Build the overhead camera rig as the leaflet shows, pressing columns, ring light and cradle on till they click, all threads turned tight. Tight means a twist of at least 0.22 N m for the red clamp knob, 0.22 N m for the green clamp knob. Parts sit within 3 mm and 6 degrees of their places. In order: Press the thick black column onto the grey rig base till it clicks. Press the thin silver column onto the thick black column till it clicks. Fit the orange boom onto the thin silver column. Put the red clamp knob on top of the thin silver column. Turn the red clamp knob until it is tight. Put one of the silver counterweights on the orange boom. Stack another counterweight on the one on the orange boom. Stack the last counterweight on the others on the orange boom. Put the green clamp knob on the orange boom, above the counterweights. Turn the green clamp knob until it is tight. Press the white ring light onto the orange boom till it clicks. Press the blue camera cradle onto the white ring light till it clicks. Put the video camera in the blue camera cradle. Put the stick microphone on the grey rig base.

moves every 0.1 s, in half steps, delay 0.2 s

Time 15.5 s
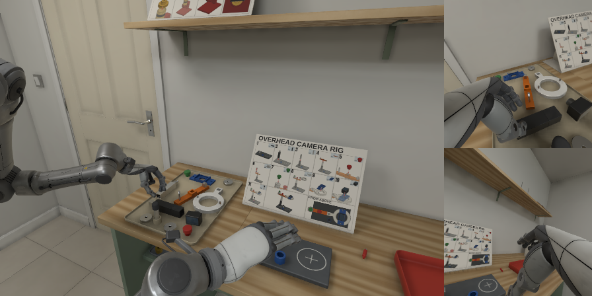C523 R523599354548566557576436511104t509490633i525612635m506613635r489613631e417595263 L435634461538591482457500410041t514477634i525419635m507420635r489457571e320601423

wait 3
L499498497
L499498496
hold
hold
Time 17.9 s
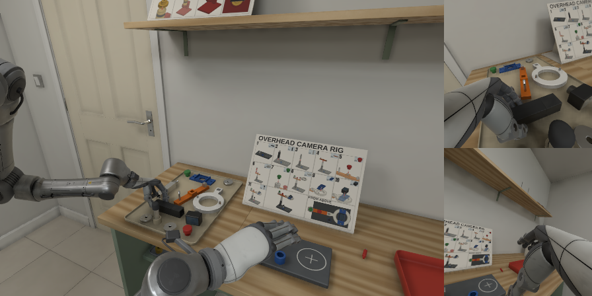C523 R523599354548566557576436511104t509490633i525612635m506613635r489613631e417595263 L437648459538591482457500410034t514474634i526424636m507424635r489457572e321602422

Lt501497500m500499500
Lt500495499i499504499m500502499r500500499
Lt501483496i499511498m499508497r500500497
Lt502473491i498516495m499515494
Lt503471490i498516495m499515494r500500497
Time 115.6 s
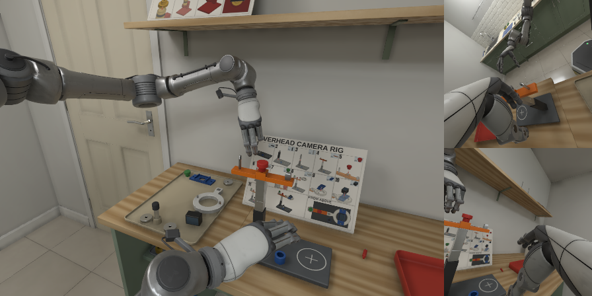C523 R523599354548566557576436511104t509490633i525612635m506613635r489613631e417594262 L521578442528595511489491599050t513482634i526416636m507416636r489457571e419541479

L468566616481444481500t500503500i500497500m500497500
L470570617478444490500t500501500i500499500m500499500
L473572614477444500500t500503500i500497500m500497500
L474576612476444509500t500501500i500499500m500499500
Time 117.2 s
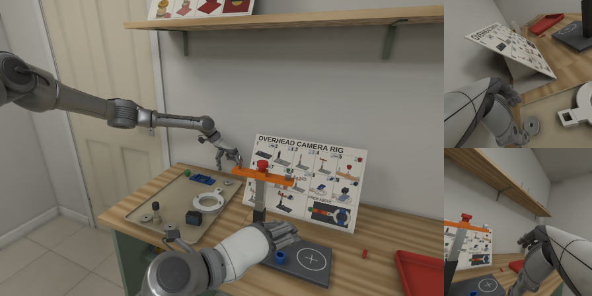C523 R523599354548566557576436511104t509490633i525612635m506613635r489613631e417594262 L505636509500600500401500514060t512487634i526411636m507411636r489457571e405561478

L496498499
hold
hold
hold
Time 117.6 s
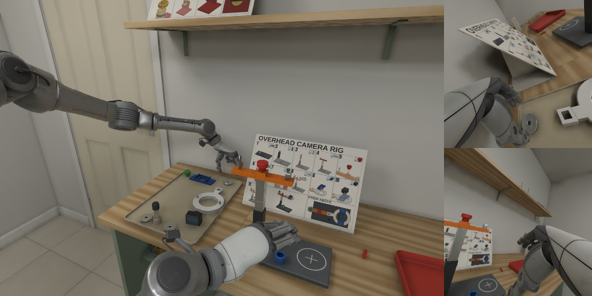C523 R523599354548566557576436511104t509490633i525612635m506613635r489613631e417594262 L505637509500600500401500514060t512487634i526411636m507411636r489457571e405562478

hold
hold
L499496497
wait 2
L496496499
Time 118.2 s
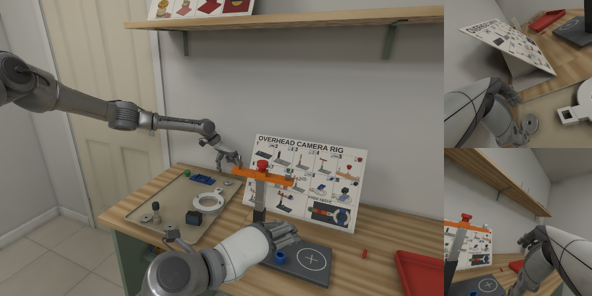C523 R523599354548566557576436511104t509490633i525612635m506613635r489613631e417594262 L506637510500600500401500514060t512487634i526411636m507411636r489457571e405562477

hold
L496498499
L498514499
L500534500
L501546498
L499548497
L497538497
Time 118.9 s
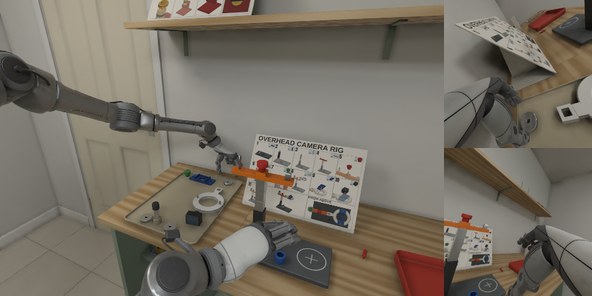C523 R523599354548566557576436511104t509490633i525612635m506613635r489613631e417594262 L506642510500600500401500514060t512487634i526411636m507411636r489457571e410564474

L497526497
L497510497
hold
hold
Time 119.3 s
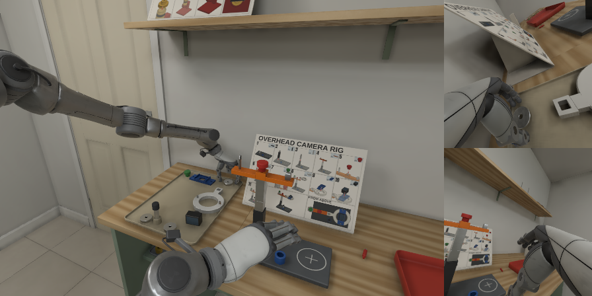C523 R523599354548566557576436511104t509490633i525612635m506613635r489613631e417594262 L506650510500600500401500513060t512488634i526411636m507411635r489457571e416565469

Lt500498500i500501500m500502500
L495498496499500502500t501495500i500505500m500505500
hold
Lt501495500m500505500
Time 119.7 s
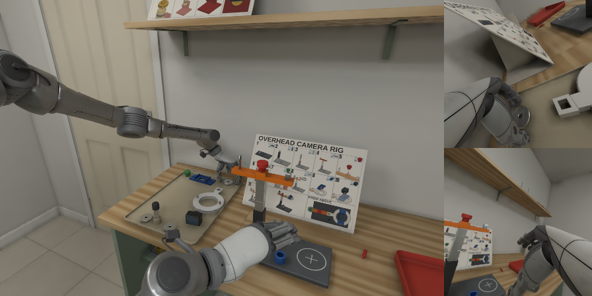C523 R523599354548566557576436511104t509490633i525612635m506613635r489613631e417594262 L506650510500600500401500514056t513485634i526413636m507412635r489457571e417565469

Lt501496500i500506500m500505500
Lt501496500m500505500
Lt501496500i500506500m500505500
Lt501496500i500507500m500505500
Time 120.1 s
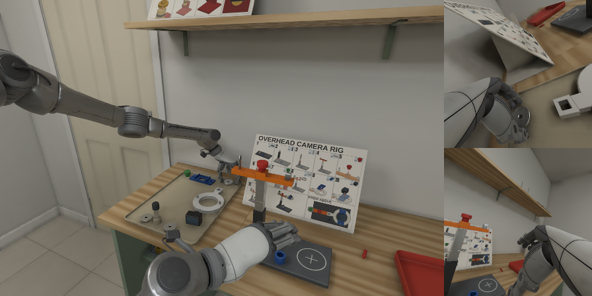C523 R523599354548566557576436511104t509490633i525612635m506613635r489613631e417594262 L506650510500600499401500513048t513481634i526416636m507418635r489457571e417565468

Lt501495500m500505500
Lt500500499i499508499m500505500
Lt500501500i499509499m500501500
Li499508499
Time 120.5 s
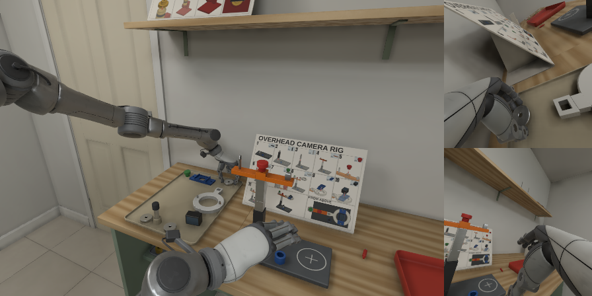C523 R523599354548566557576436511104t509490633i525612635m506613635r489613631e417594262 L506650510500600499401500513042t514479634i526421636m507422636r489457571e417565468

Lt500496500i500501500m500502500
Lt501489498i500503499m500505498r500499498
Lt501483497i499506499m500508498r500500497
Lt501483496i499508498m500508497r500500497
Lt501484497i499510498m500509498r500500497
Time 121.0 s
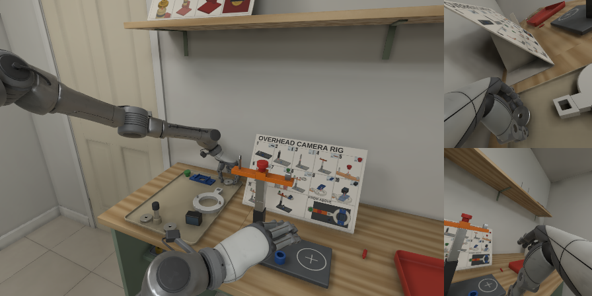C523 R523599354548566557576436511104t509490633i525612635m506613635r489613631e417594262 L506650510500600500401500514040t514478634i526422636m507422635r489456570e417565468

Lt501485497r500500497
Lt501485497r500500497
Lt501485497r500499497
Lt501485497r500499497
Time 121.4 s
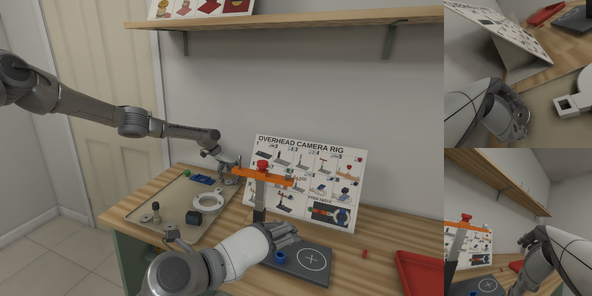C523 R523599354548566557576436511104t509490633i525612635m506613635r489613631e417594262 L506650510500600499401500513039t514477634i526423635m507423635r489457566e417565468

L493494495t501485497r500499497
L493476495t501485497r500499497
L496450494503502499500t500487498i499508499m499507498e460488535
L496422482505512493500t500489498i499507499m499506498r500499498
